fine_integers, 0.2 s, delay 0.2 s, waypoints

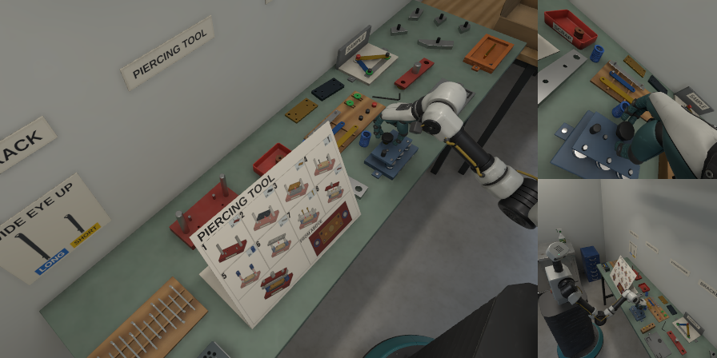R 548 -421 72, -1 0 -100, 99 -10 -1, 37, tips 15 21 124, 24 73 126, 6 73 126, -9 40 63, -21 38 56. Base. Camera 384 379 917, 35 -46 -82, -81 -58 -2
54772,-42127,7229,-23287,-21062,123,3687,1479,2099,12433,2390,7270,12586,611,7303,12582,-938,3961,6317,-2104,3840,5650,0,0,0

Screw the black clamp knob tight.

54869,-42331,7277,-12856,-28539,-11,3007,1483,2629,12433,2389,6569,12486,610,6703,12482,-1040,3993,6596,-2070,3872,5887,-7,-25,0
